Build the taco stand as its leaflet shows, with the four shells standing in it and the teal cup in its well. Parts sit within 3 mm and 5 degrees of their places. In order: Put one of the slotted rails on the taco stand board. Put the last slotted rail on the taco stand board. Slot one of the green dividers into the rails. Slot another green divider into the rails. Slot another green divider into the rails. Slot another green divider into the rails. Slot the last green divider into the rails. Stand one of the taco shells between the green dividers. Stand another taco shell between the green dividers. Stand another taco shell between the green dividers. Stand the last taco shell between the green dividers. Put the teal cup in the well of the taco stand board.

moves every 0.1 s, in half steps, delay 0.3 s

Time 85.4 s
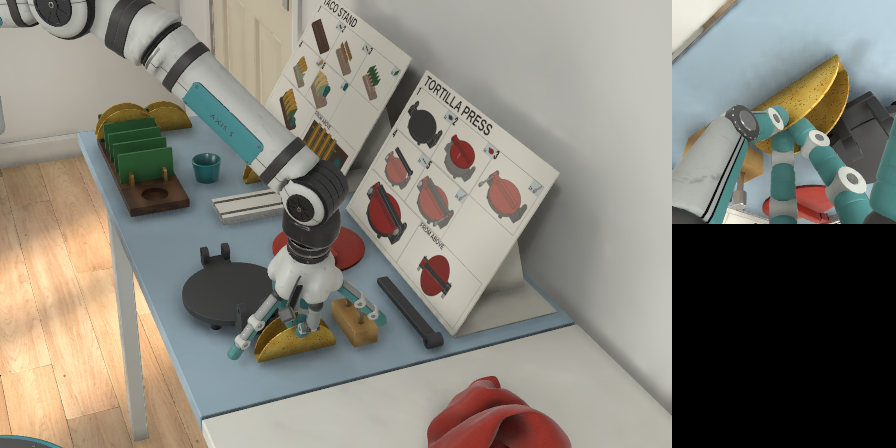C531 R494717536492598518462481590002t500492647i611464630m507507649r494507649l388464630e419602559

R497452501i494502504m496495497l506502505
R497426501i494502504l506502504
R494408504i494502504l506502504
R475406517i494502504m495494496l506502504
R453418536i494502504l507502504
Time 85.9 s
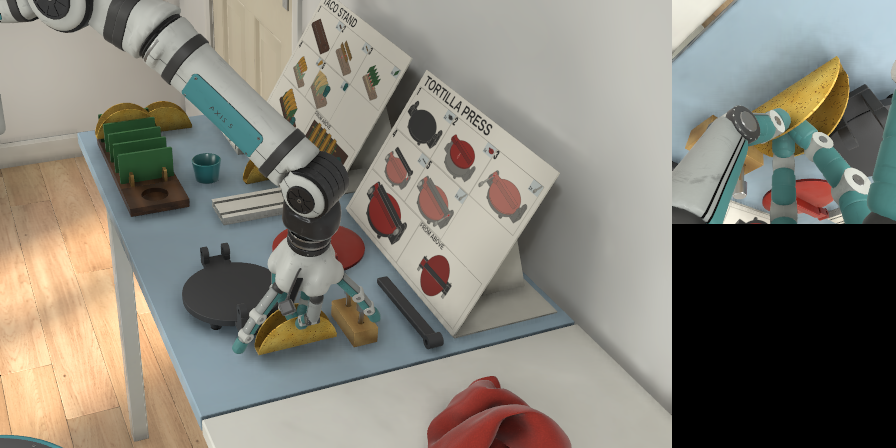C531 R494712536492598518462481590002t500494646i603467637m506508647r494508648l397466637e418599560

R428446557i494502504
R413472570
R405488578i497501502r505494496l503501501
R404492580
R406494580
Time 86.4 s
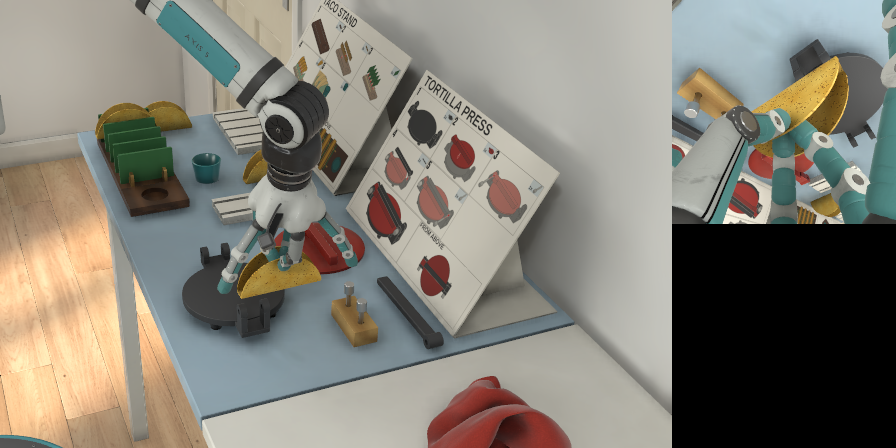C531 R485691543493598517462481591002t500494646i594469643m507508647r494508648l406469643e409576565

R410496582
R411498585
R414498588
R416496592
R420496593
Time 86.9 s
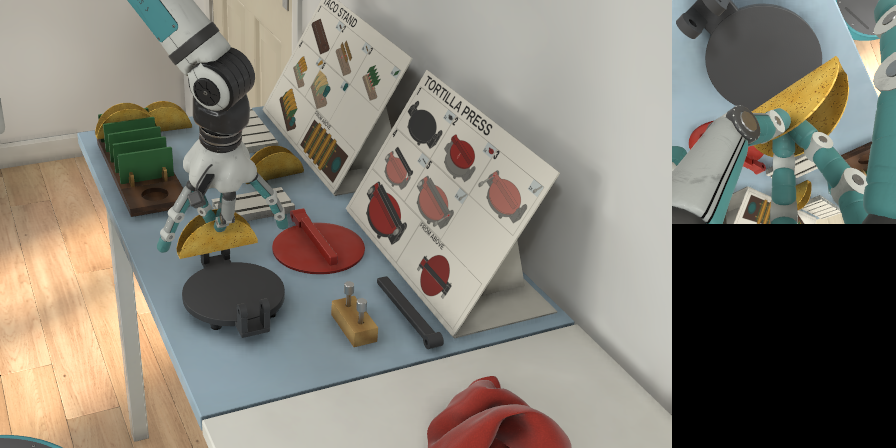C531 R460690565493598517462481591002t500494646i592470644m507508647r494508648l409470644e395556576

R424498595
R428500599
R436498603
R441498605
R447498608
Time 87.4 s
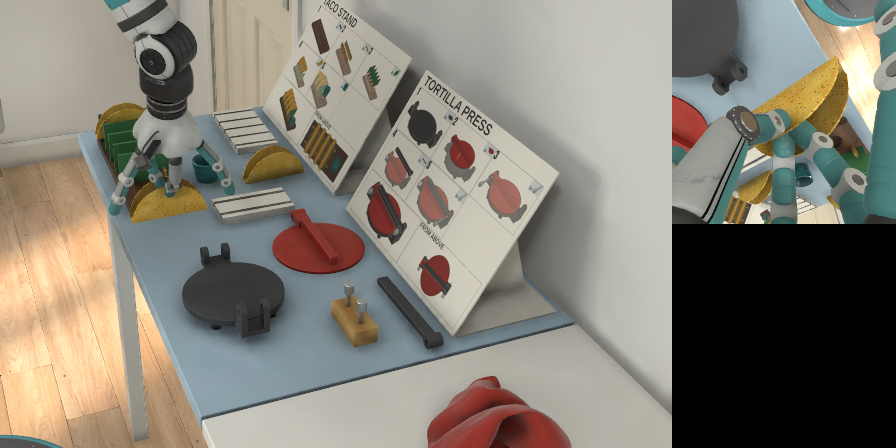C531 R438689590493598517462481591002t500494646i592470645m507508647r494508648l409470644e382546588

R449498611
R455498614i501500499m494494495
R461500614
R467500615
R469498616i499500500m495494496r505495497
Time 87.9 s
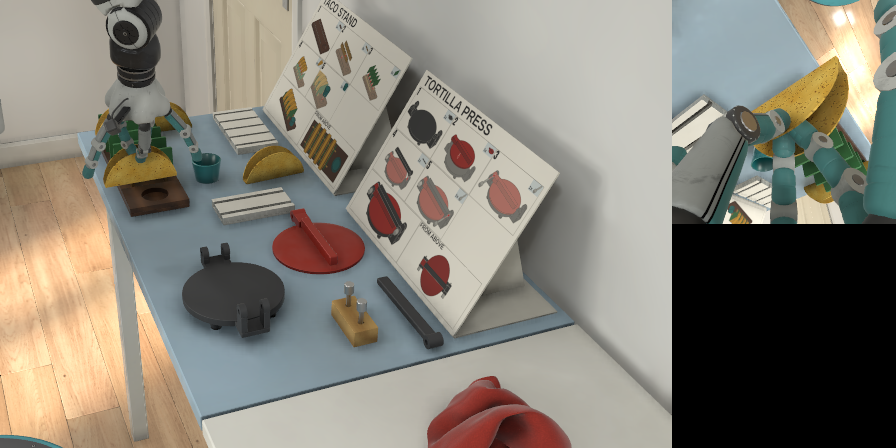C531 R422689619493598517462482591002t500494646i592470645m507508647r494508648l409470644e373542599

R472498619
R476498621
R478500620r505494496
R482500617
R484502607
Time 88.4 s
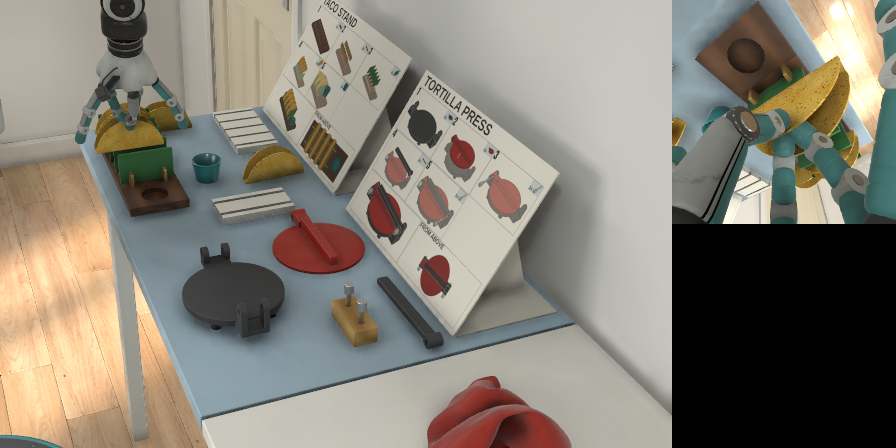C531 R412690651493598517462482591002t500494646i591471644m506509647r494508648l409470644e370542612

R487504591
R492514562
R496520533
R499514513
hold
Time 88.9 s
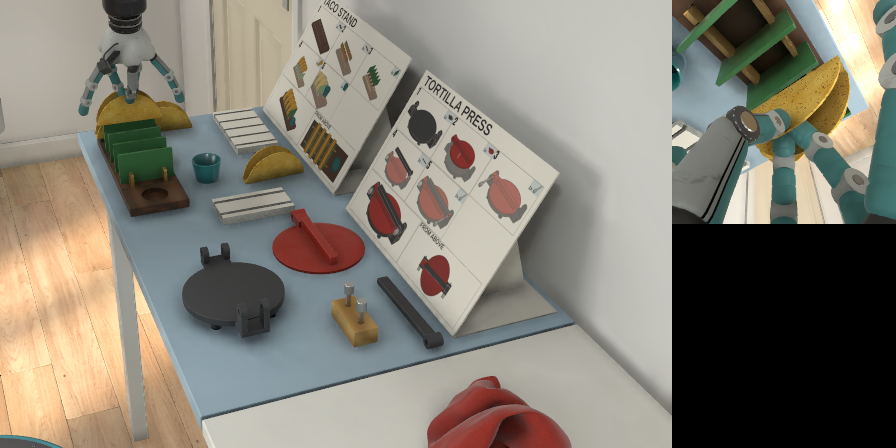C531 R406691681493598517462482591002t500494646i591471644m506509647r494508648l409470644e370547626

Rm494494495
hold
hold
hold
R502498496
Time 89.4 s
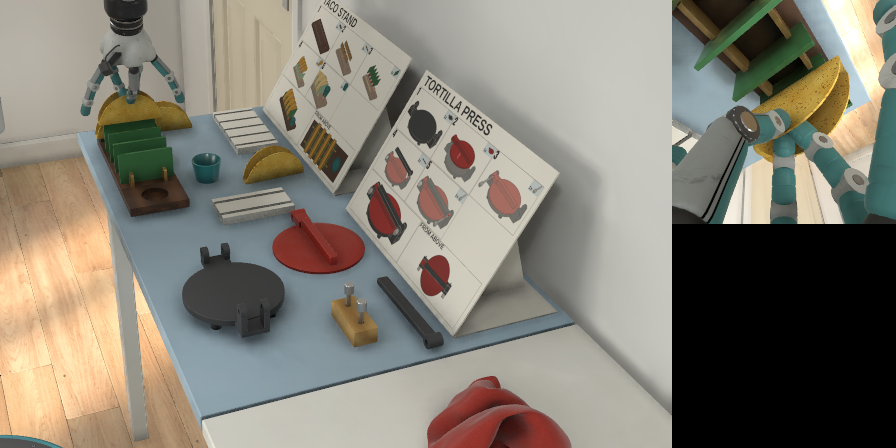C531 R406694686492598518462481590002t500494646i591471644m506509647r494508648l409470644e371549630

R502498495
R502498495
hold
hold
R497514497503500497500
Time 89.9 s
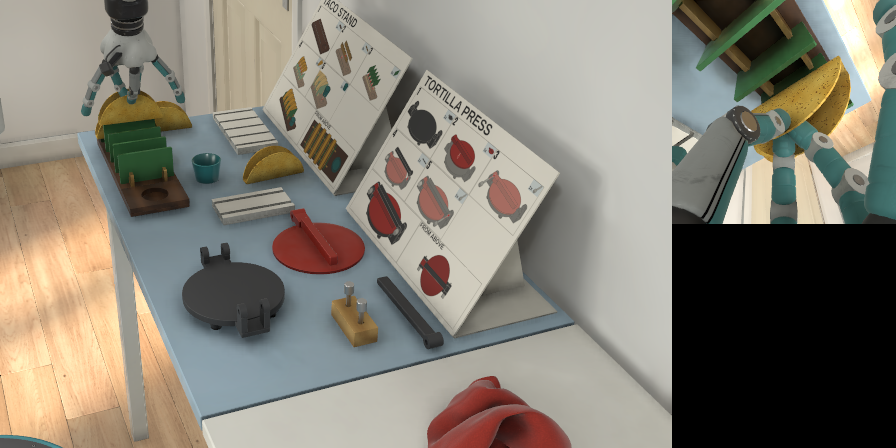C531 R406694686492598518462481590002t500494646i591471644m506509647r494508648l409470644e372549630

R498528495505498494500
R498534495504498495500
R499534497
R499532497
R500526496
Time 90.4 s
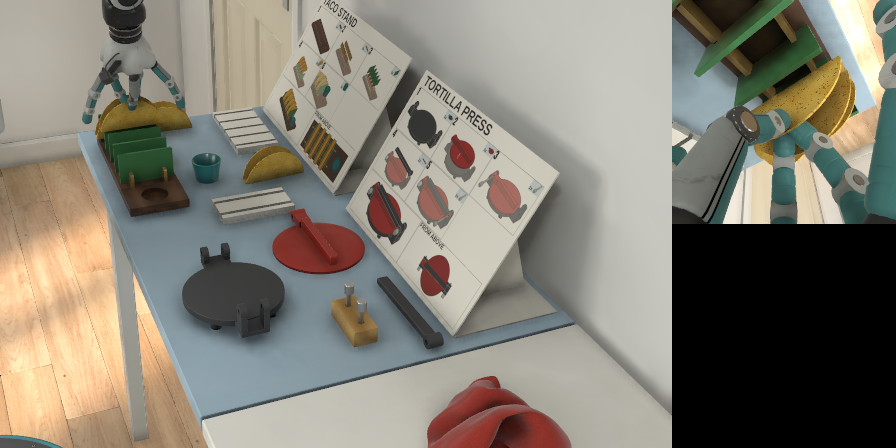C531 R406698685495598520461480590002t500494646i591471644m506509647r494508648l409470644e373550631

R500520496
R499516497
hold
hold
hold
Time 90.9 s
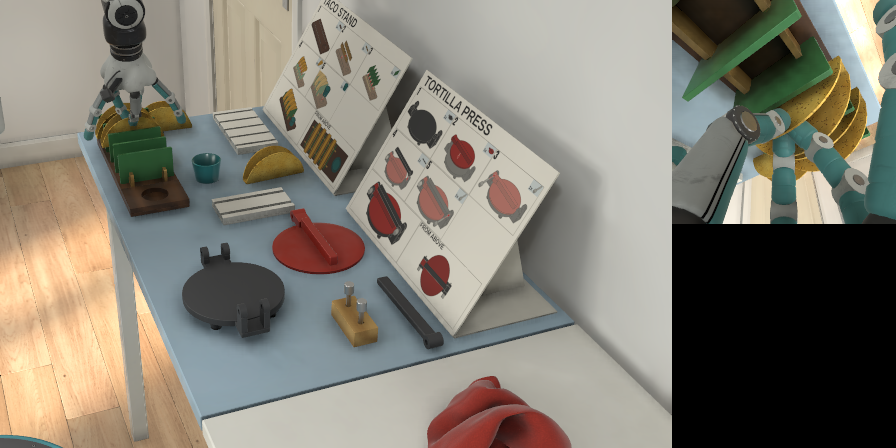C531 R406706685495598520461480590002t500494646i591471644m506509647r494508648l409470644e377555635

R500500496t500504498m495496497r504496497
Rt500501499m498499499r501499499
Rt500499500m501500500r500501500
Rm501500500
R501498498t500499500m501501500r500501500
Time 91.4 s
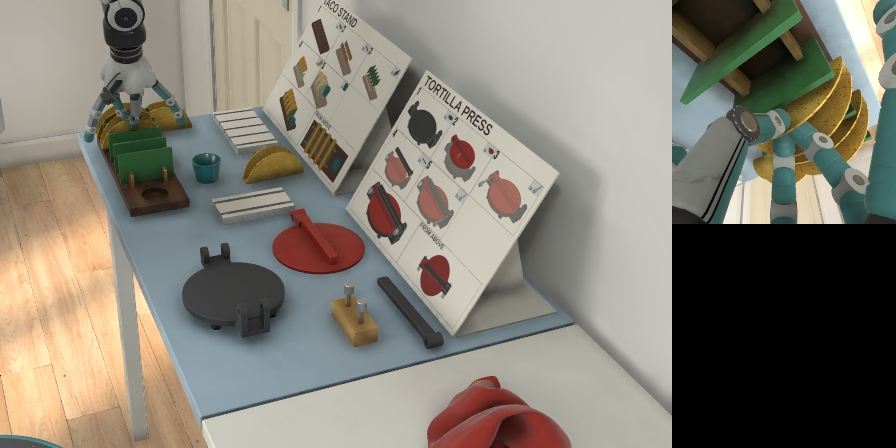C531 R406706685495598520460480590002t500494646i591471644m506509647r494509648l409470644e377555636

Rt500499500r499501500
Rt500497500m501502500r498502500
Rt500496500r498502500
Rt500496500i505498497m500501499r498502499l495498497
R499496497t500498500i513496492m499499499r500500498l488496493
R502478496t500496500i516495490m501501499r499502498l487496492
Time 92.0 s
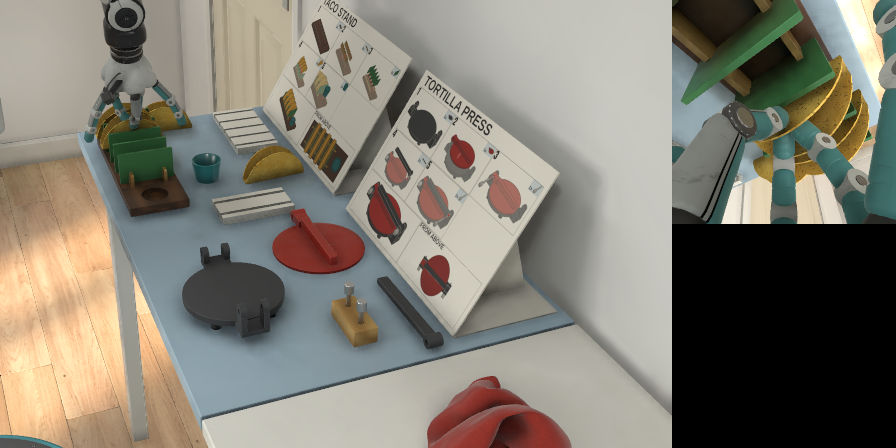C531 R406706685495598520461480590008t500491646i591471644m508511648r492511649l409470644e377555636

R509460495t500494501i515495490m503504500r498503499l485495490
R538460498i511496492m503504500l488497491
R573470505501500498500l492498494
R604480508501498498500i504499497l495499496
R618488506502498496500
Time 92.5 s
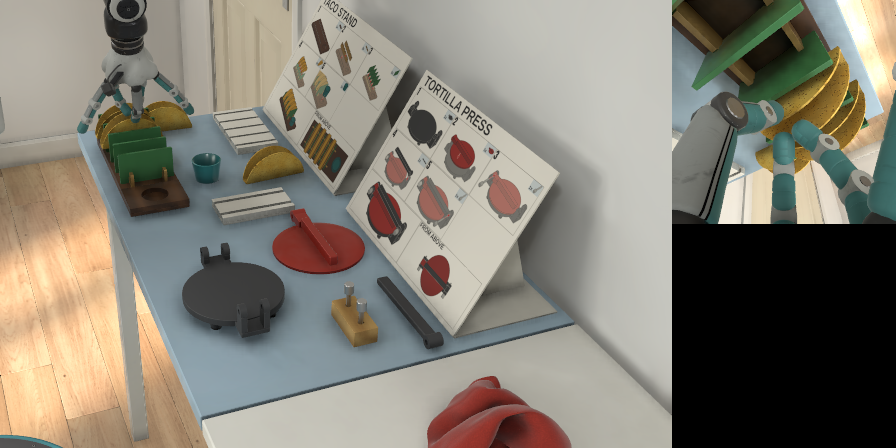C531 R408701685495598520460480590015t500485647i607465634m509513646r490513646l394465635e375553634

R622494496502498496500
R620496487501498494500i501499498
R621498476501498494500i502499498
R618502468502498495500
R613508459502498495500
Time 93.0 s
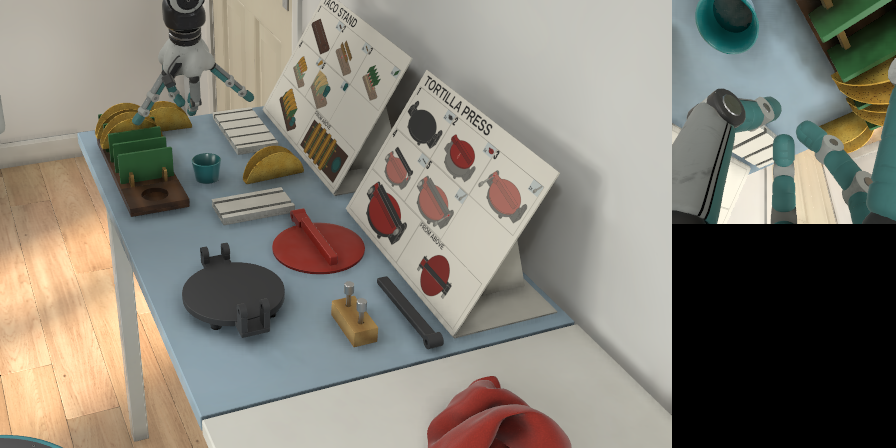C531 R437697686497598521459480589020t500483647i611464631m511515647r489514647l387464629e386558632

R607514454502498495500
R589528455502498495500
R568538461
R539540476500500496500
R516534490
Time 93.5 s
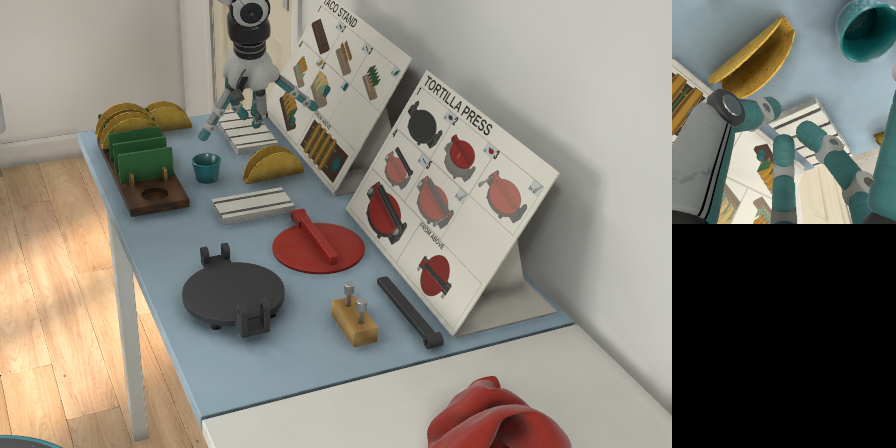C531 R469700677500597523456480587020t500483647i613463629m511515647r489514647l387464629e400569627

R502518496
hold
hold
R498498499
hold
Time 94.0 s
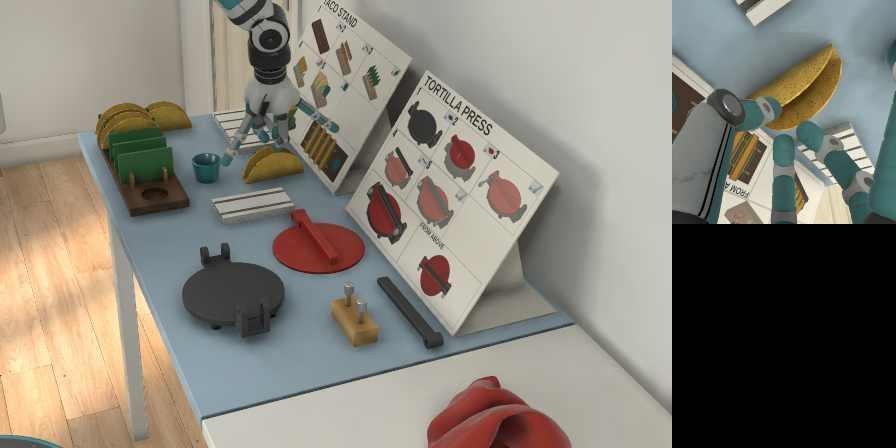C531 R476709672502597523455481587020t500483647i613463629m511515647r489514647l387464629e408577626

hold
R498498499
R496498500
hold
R498498499
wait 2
R500512500t500504500m498497500r502497500
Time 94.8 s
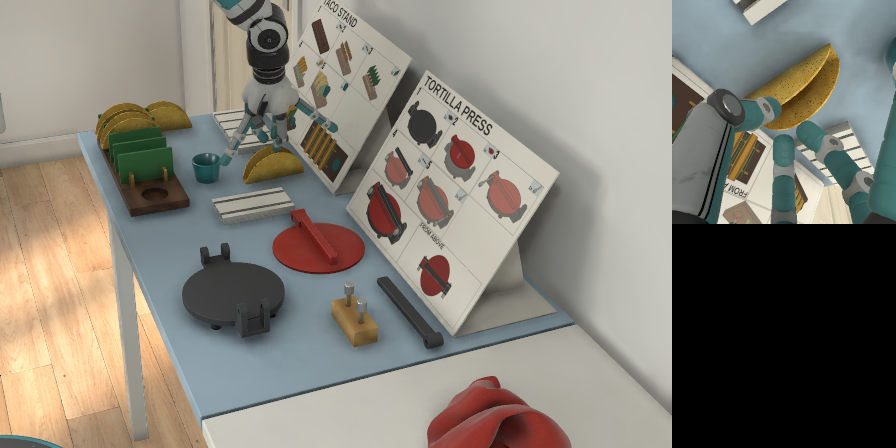C531 R476709673503597523455481587020t500483647i613463629m511515647r489514647l387464629e408577626

R499526502t500506500m497496500r503496500
R499532502m497496500r503496500
R499528502t500506500m497495500r504495500
R499520502t500506500m497495500r504495500
R498514499t500506500m497495500r504495500
R498506499t500505499m496495500r505494501
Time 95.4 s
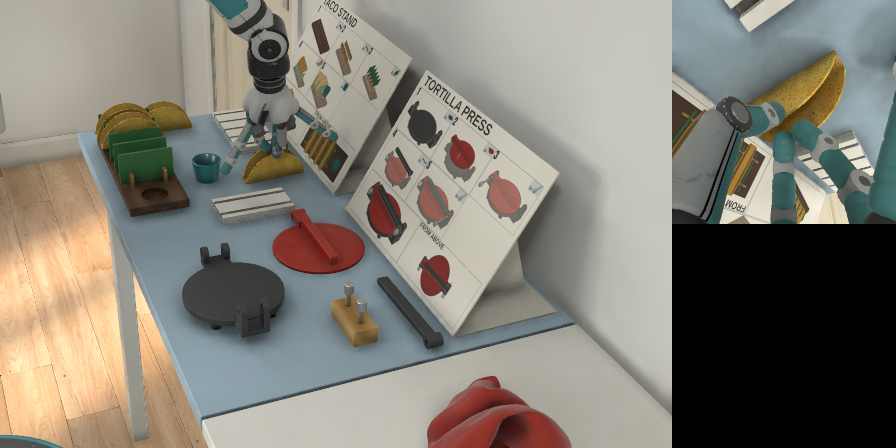C531 R476714673502597523455481587011t500488647i613463629m508511647r492511647l387464629e409580627

Rt500502499m495495501r504495501
Rt500505496i499501501m496496496r504495495l501500501
Rt500507495i495502504m495494494r505494493l505501504
Ri493502506l507502506
Ri494502505
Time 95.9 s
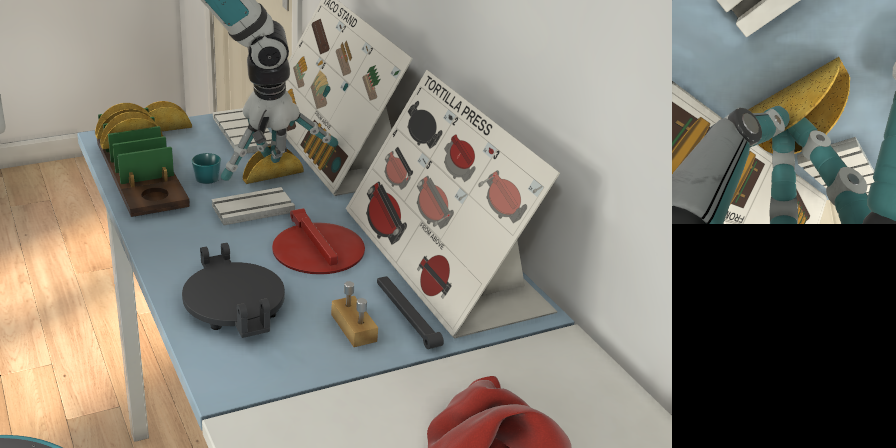C531 R476717674503597523455481587002t500493648i613463629m507508650r494508651l387464629e410583628

R499494497t500505498i494502505r504494496l506502505
R499476497i494502505l506502505
R496454498i494502504l506502505
R487428499t500505497i494502504l505502504
R474410499i495502504l502501501
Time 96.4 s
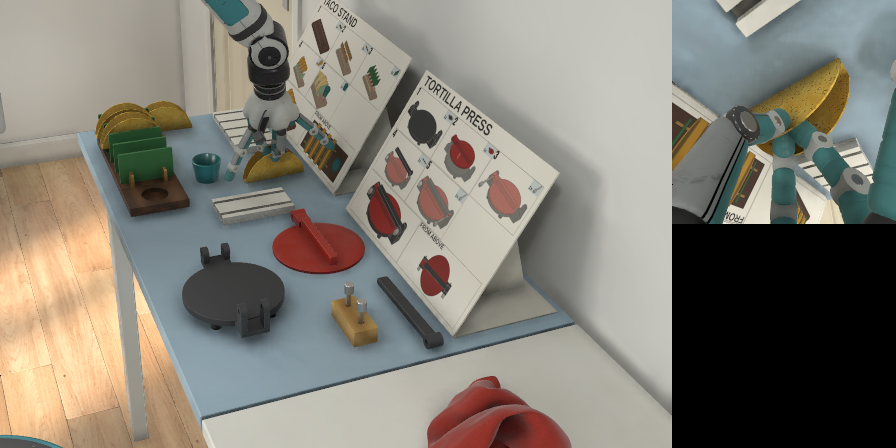C531 R476716673502597523455481587002t500494646i605466636m507508648r494508648l395466636e410583628

R445408499499502502500i494502504
R417420499499504502500
R394444500i500500499
R381470501500504500500i500500499
R375488500i499500500
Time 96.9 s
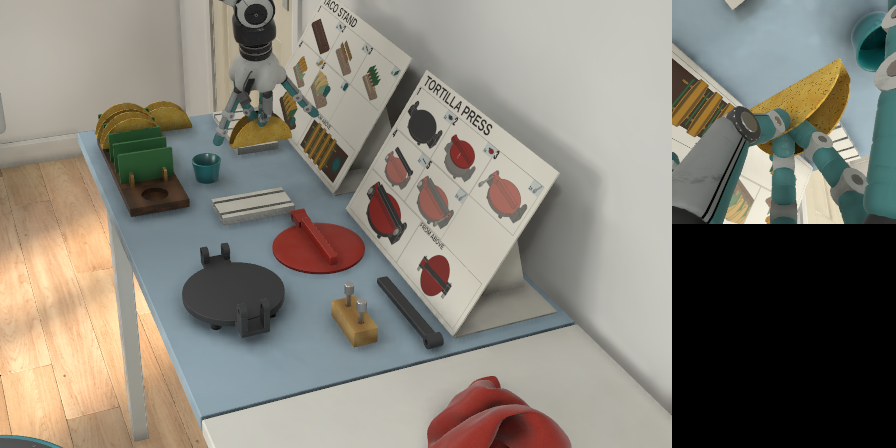C531 R468696673503597523456481588002t500494646i597469642m507508648r494508648l403469642e401568625

R373496499501504503500i496501502r505494496
R374500497501504503500
R378500497499504502500
R391504499
R406508499500502500500
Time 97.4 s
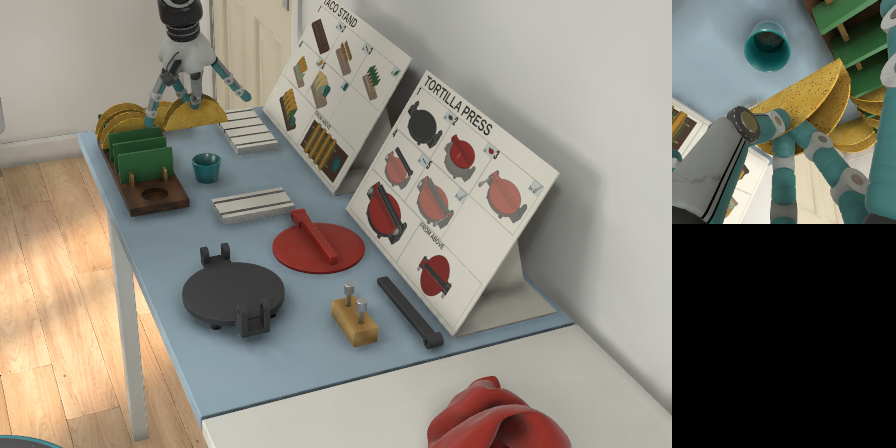C531 R435690674504597523460481589002t500494646i594469643m507508648r494508648l404469643e382551622

R435512499
R460514497
R482510496501500503500
hold
hold
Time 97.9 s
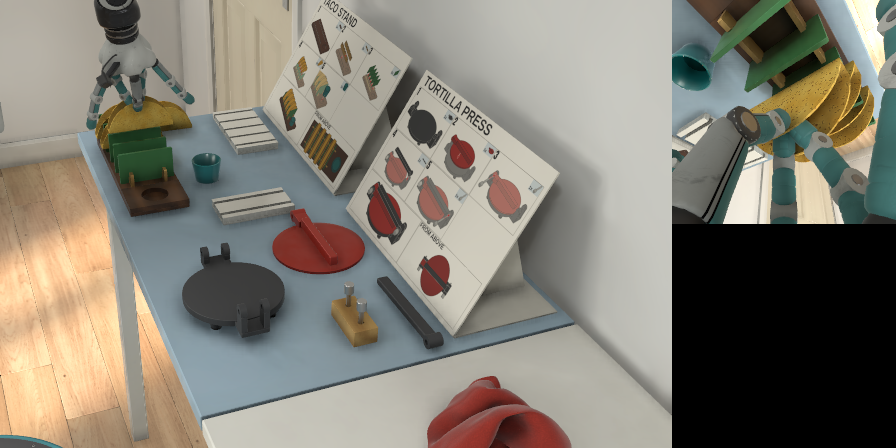C531 R410693674505597522461481590002t500494646i592470644m507508648r494508648l404469643e369545622

hold
hold
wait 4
R500514496503500499500i499500501m494495495r504495496
R501530494505500498500
R499536493
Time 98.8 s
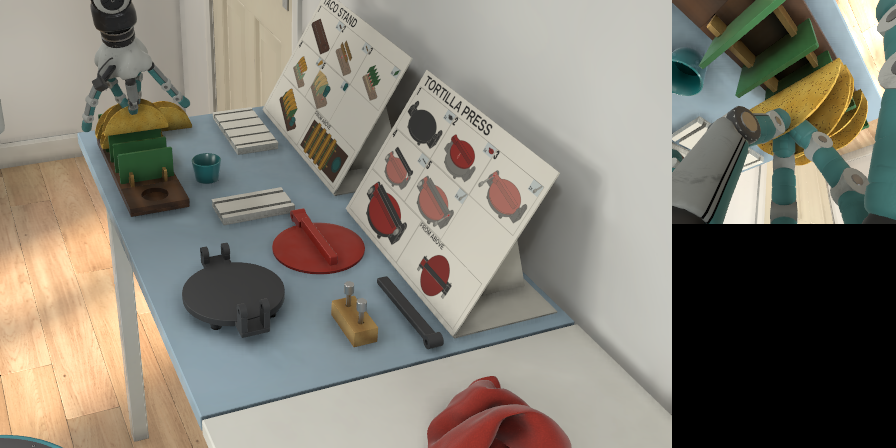C531 R409694674504597522462481590002t500494646i592470644m507508648r494508648l404469643e369545623

R500534496501500498500
R500530496
R499526497
R499520497
R499514497
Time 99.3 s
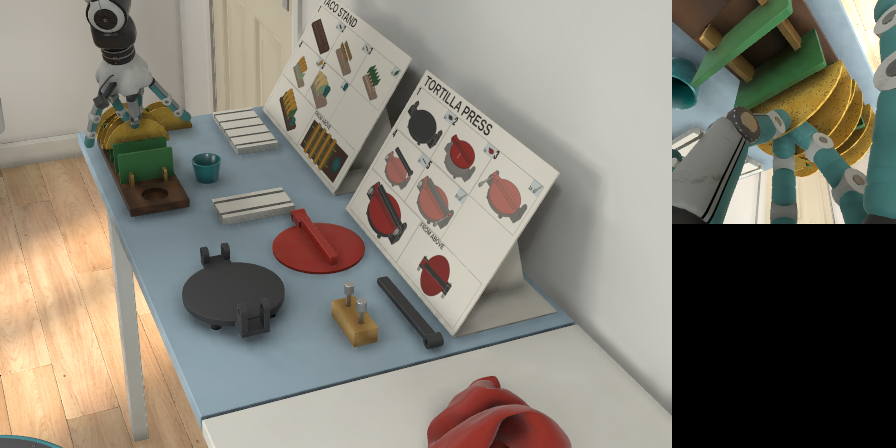C531 R409702673505597524461479590002t500495646i591470644m506509647r494509648l404469643e374549627

R501506498
hold
hold
R499500497t500504498i501500499m496495497r504496497l496499497
Rt500501499i501500500m499498499r501499499l499499499
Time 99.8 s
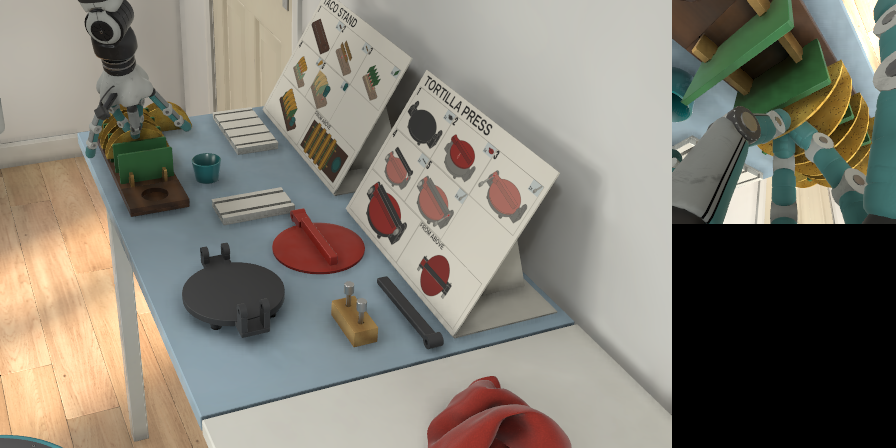C531 R409706673505597524461479590002t500495646i591470645m506509647r494509648l404469643e377552630

Rt500499500i500500501m500501500r500501500l499500500
Ri499500500
R499498497t500499500m501501500r499500500
Rt500499500r499501500
Rt500496500i504499497m502502499r498502499l498499498
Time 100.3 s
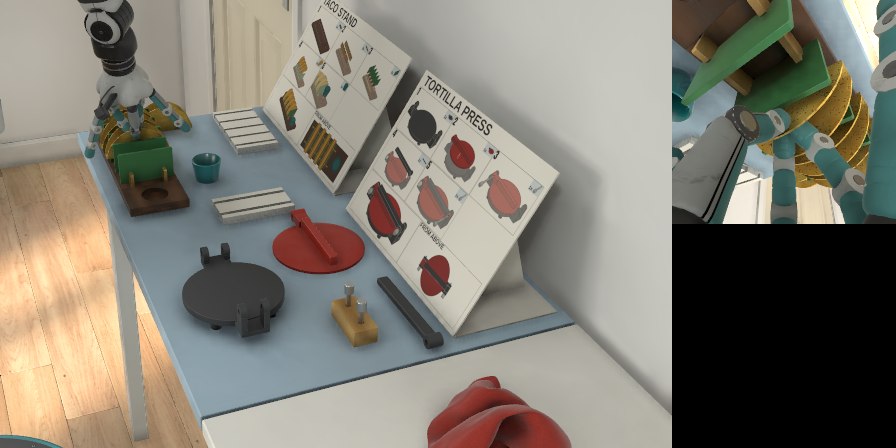C531 R409706673505597524461479590004t500494646i593470644m507510648r493510648l405469643e377552630

Rt500495500l498499499
Ri509497494m500500499r499501499l495498497
R502496496i513496492r500500499l490497493
R500478496t500495500i519494487m501502500r499502499l489496491
R499458497t500494501m502503500r498503500l492497493
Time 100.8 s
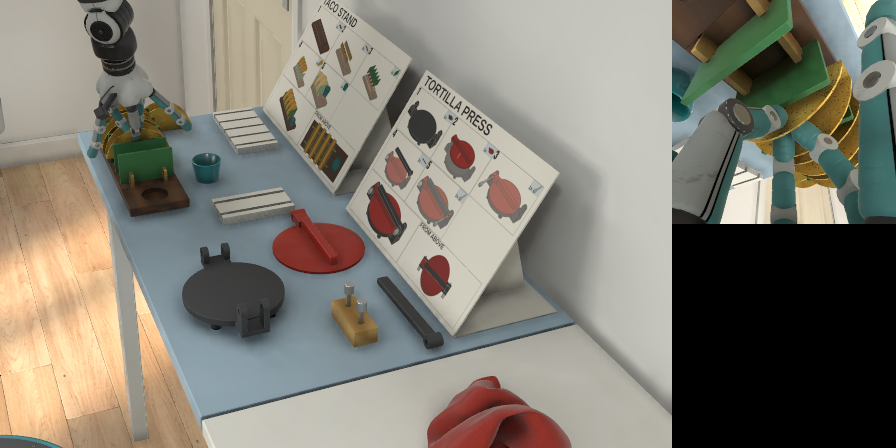C531 R409706673505597524461479590010t500489646i588471647m508512647r491511647l402468641e377552630

R501446518499500502500l493498494
R505448546498502504500m502502500l493498494
R511462582497504507500t500499500l493498494
R515480608496506509500i504499497l496499496
R516492619494508513500
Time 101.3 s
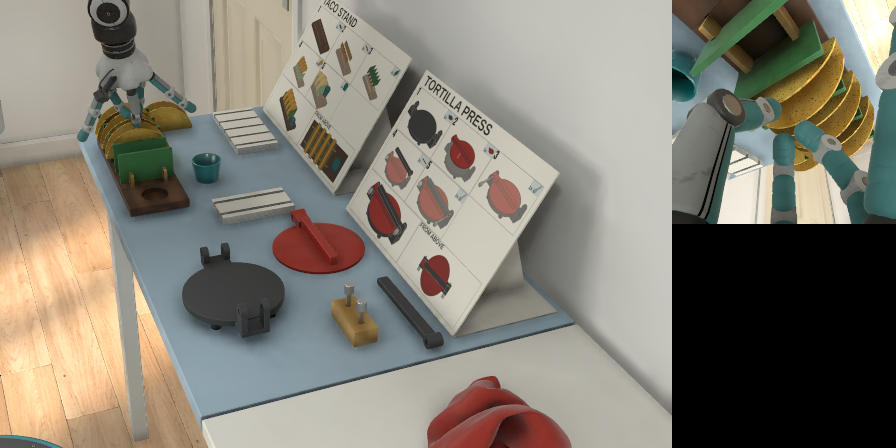C531 R409697676504597524462479590018t500483647i605466636m510514647r490514647l393465634e373548626

R515500621496508514500i504499497l499499499
R517510618496508514500i504499496l497499497
R514522610496508514500i504499496
R510542584498506510500l498499498
R508558554499504506500
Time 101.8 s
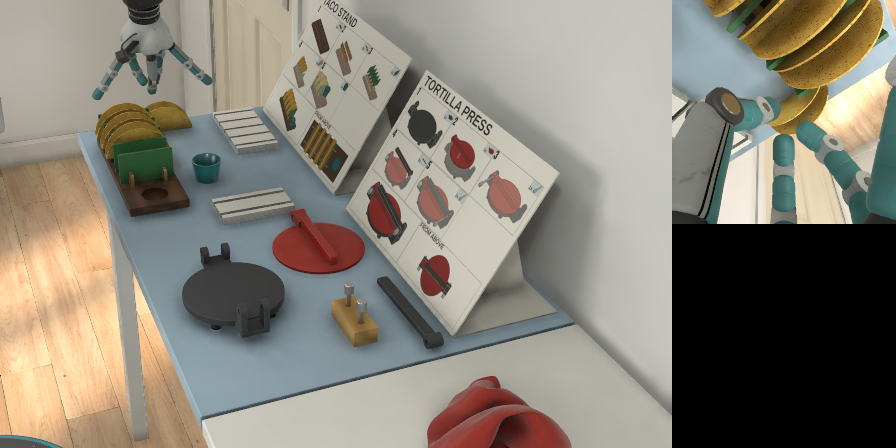C531 R413694707496598519469481593020t500482647i609465633m511514646r489514647l389464631e374555638

R504554526502504505500
R501538507
R501518498502500501500
R501504498
hold
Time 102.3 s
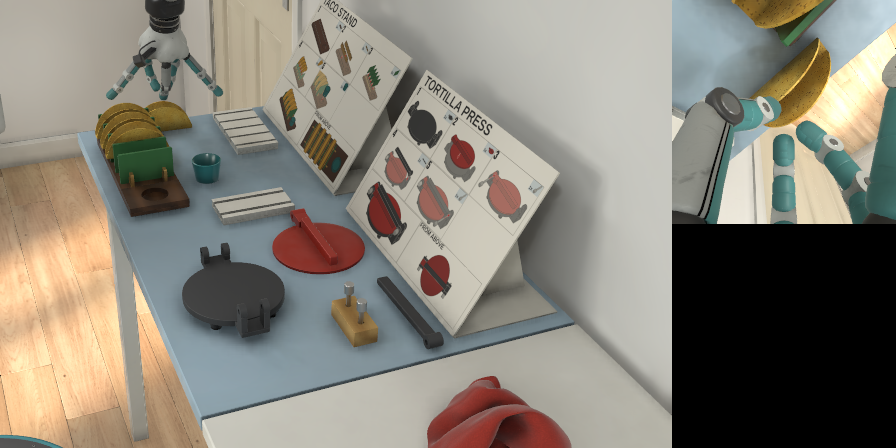C531 R415707724488598516476481595020t500482647i609465633m511514646r489514647l387463629e381573653

hold
R499512497t500502500m499499500r502498500
R498524499t500505500m497496500r504495500
R498530499t500505500
R498528499t500505500m497496500r504495499
R498522499t500505500m497496500r504495499
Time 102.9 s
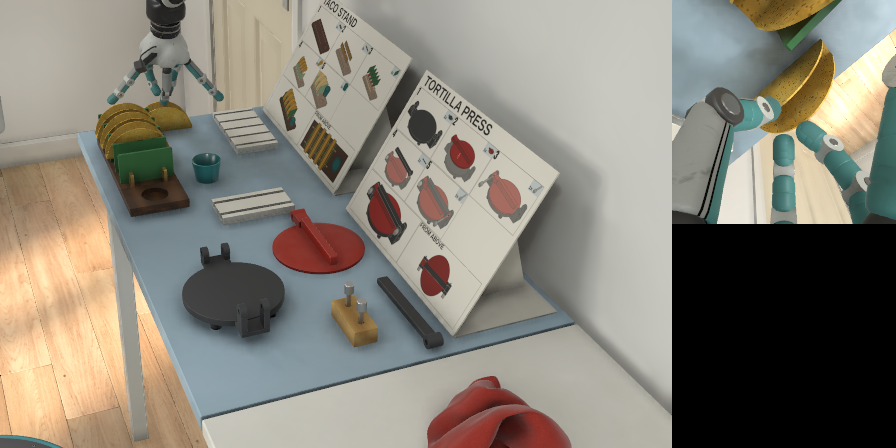C531 R415710724488598517475481595019t500482647i609465633m511514646r489514647l387463629e382575655

R498514499t500505500m497496500r504495500
Rt500505500m496496500r504495501
Rt500504500m495495501r504495502
Rt500500499m494494501r501499498
Rt500504497i503499497m496496496r505494495l501501501
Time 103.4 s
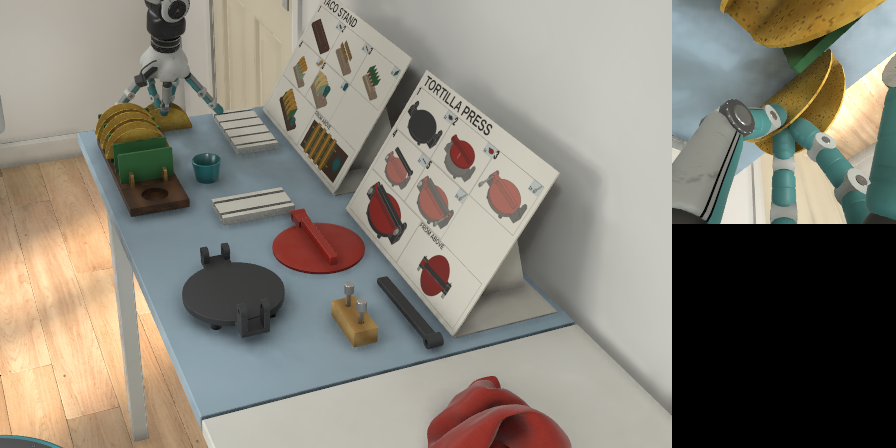C531 R414717725488598517475481595005t500490647i609465633m508509647r494508647l387463629e383580657

Rt500507495i500500499m495495493r506492492l504502504
Ri497501502r507493494l507502506
R499496497i496501504m495496495r507493497
R500478496t500506497i497501503l506502505
R502456496i498500501l506502505
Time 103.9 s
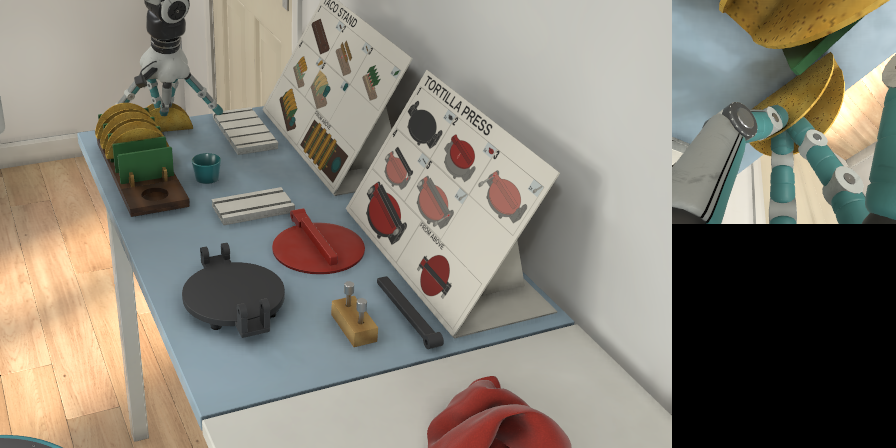C531 R414717725488598517475481595001t500492647i608465633m506506649r494506649l388464630e383580657

R506430492r507492495l506502505
R511410485500498500500
R525400470i501500499l502501501
R539402452500496500500
R551418431500494500500
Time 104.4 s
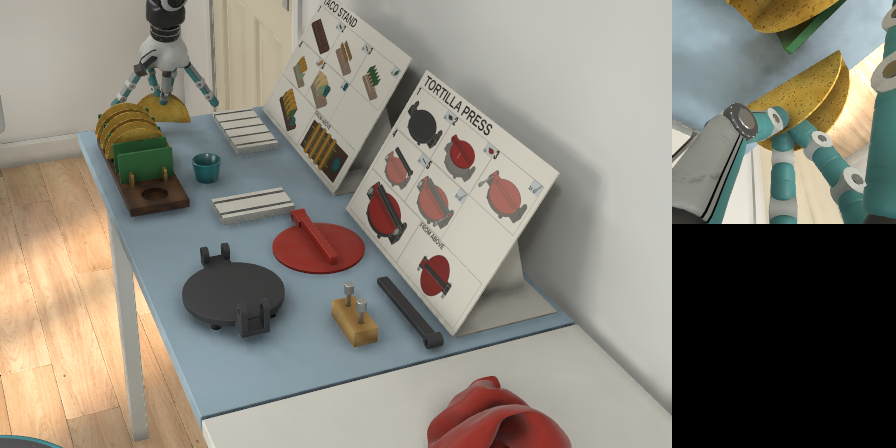C531 R415709725489598517475480595001t500492646i600467640m507507647r495506650l397466638e382574654

R556442411500494500500
R550466395500494500500
R536484387498492499500t500506497r507491494
R510494381498492499500
R484500381501494498500
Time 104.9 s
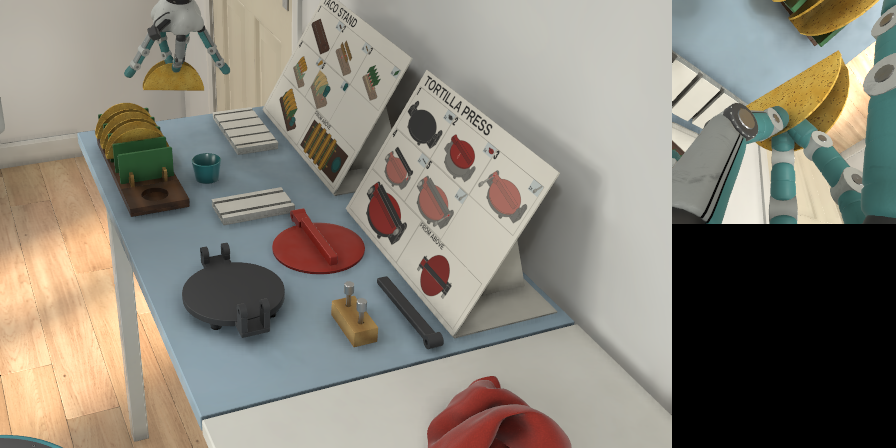C531 R426686710488598517471480594001t500492647i596469642m507507647r495506650l403469642e381560640

R460504385501494498500
R445512394498494499500
R443524413
R450532436498496499500
R467536461
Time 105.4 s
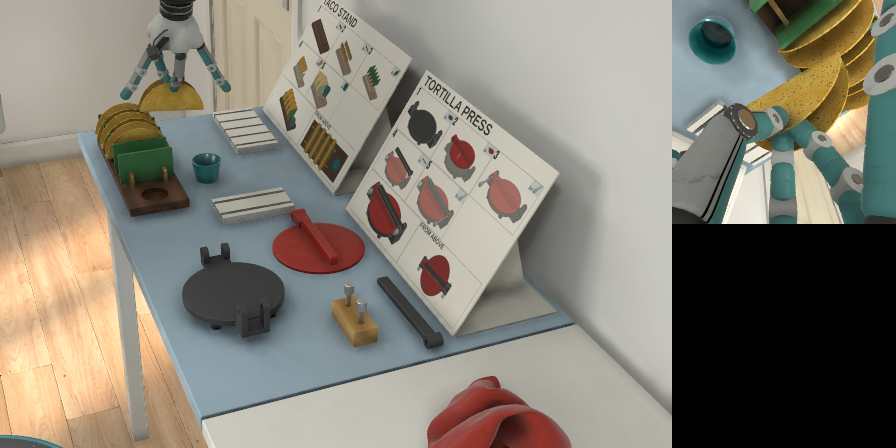C531 R426684679488598517465480591001t500492647i596469642m507507647r495505650l404469642e378550624

R482532481
R493518492499500502500
hold
R499498497
hold
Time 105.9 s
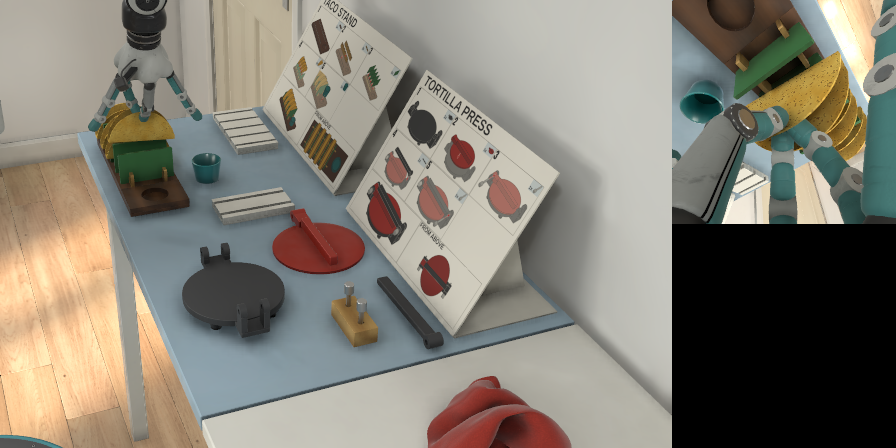C531 R416693664488598516462481591001t500492647i596469642m507507647r495505650l404469642e376547620

R499498497503500499500
R499498497514496493500t500505497r507490493
R495500496525494489500
R496512494518496490500
R500526496
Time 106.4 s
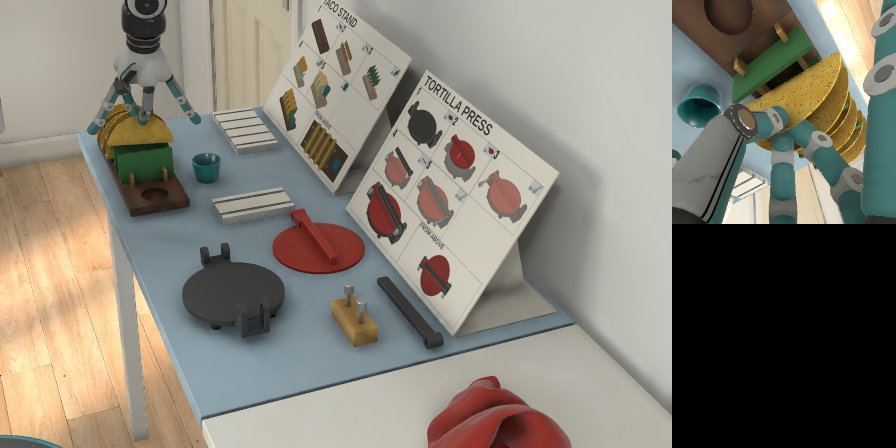C531 R415694663488598516462480590001t500492647i596469642m507507647r495505650l404469642e377547620

R501534498503500499500
R501536498
R499532497
R497526497
R497520497
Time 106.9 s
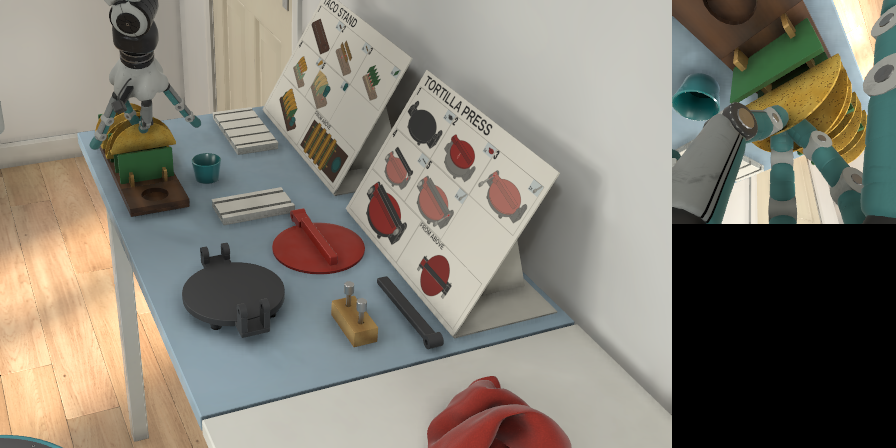C531 R415699663493596528458472586001t500491647i596469642m507507647r494505649l404469642e379549620

R499516497
R501508498
hold
hold
R498500499t500504498i504499497m496496497r506493495l496498497
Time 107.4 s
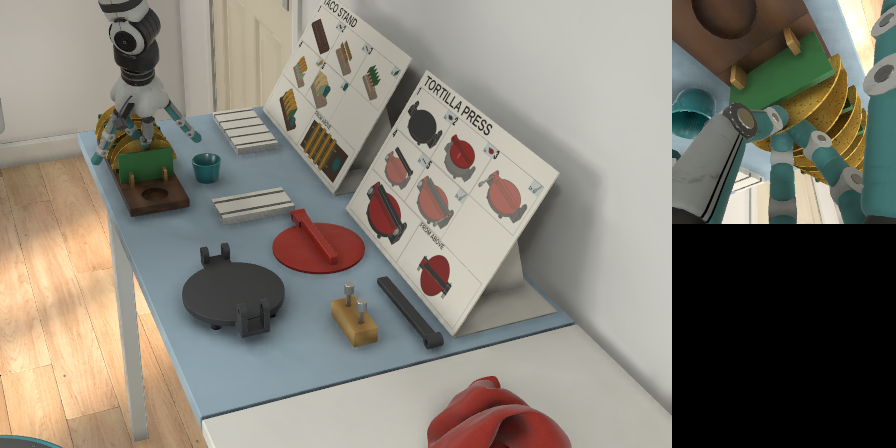C531 R415706663493596528458472586001t500491647i596469642m507507647r494505649l404469642e384553623

Rt500502499i502499499m498499499r502497498l498499499
Rt500499500i501500500m500501500r500500499l499500500
Rr499501498
Rt500499500m501501500
Rt500499500r499501499
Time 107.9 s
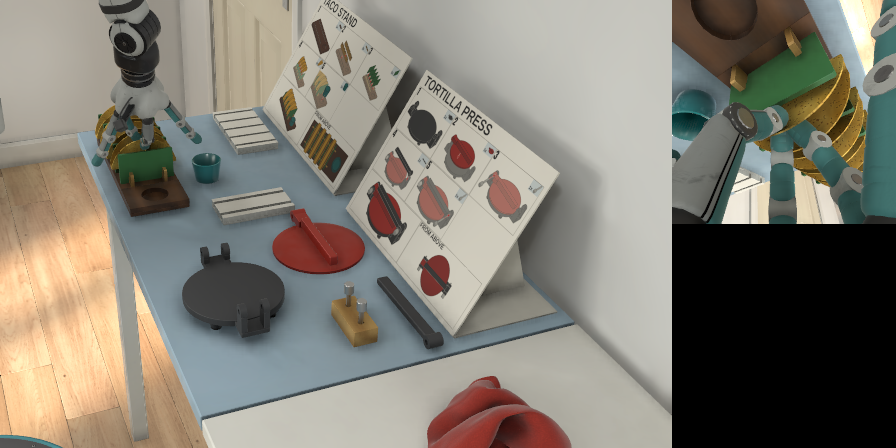C531 R415706663493596528458472586001t500491647i596469643m507507647r494505649l404469642e385553623

Rt500497500i503499498m502502500r499503499l497499498
Rt500495500r498503500
Rt500497500i505498497r498503500l495498497
Rt500499500i506498496m500501500r499503500l490497493
R501494498i510496492m499501499r500502499l493497495
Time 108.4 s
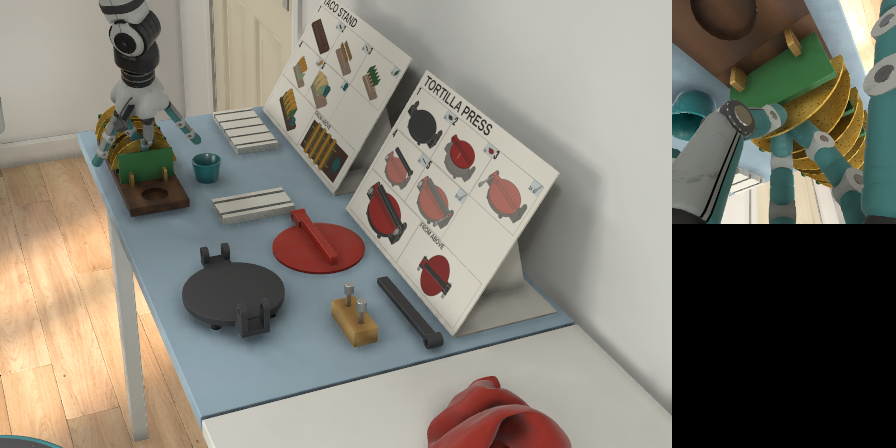C531 R415706663493596528458472586006t500489647i595469643m508508647r492507648l405469643e385553623

R502478495t500497500i507498495m501504499r499504499l490497492
R511462496500498500500t500493500i510497492m504507500r497506500l492497493
R538466508497492503500t500490500i509497492m506509500r494509500l493498493
R572482526491486505500t500489500m507510500r493510500l494498494
R596500539485474509500t500489500m507510500r493510500l496499496
